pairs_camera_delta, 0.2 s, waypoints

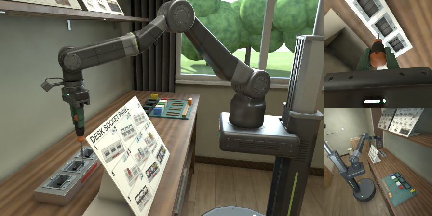R -294 51 851, 0 95 32, -70 -22 68, 31. Base. Camera 541, 0 -95 -32

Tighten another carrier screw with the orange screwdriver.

position x=+1 y=-5 z=-1 rotation rx=+0.0 ry=-11.3 rz=-3.9 grip=-9 | base forward=+0 left=+0 turn_left=+0.0
